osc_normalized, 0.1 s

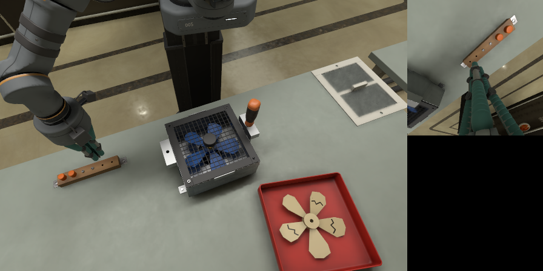R 467 -352 93, 1 0 -100, 20 -98 1, 8. Base. Camera 807 -63 687, -50 4 -86, 15 99 -4

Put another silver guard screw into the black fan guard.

[-0.031, 0.114, 0.102, 0.000, 0.000, 0.000, 0.92, 0.000, 0.000, 0.000]
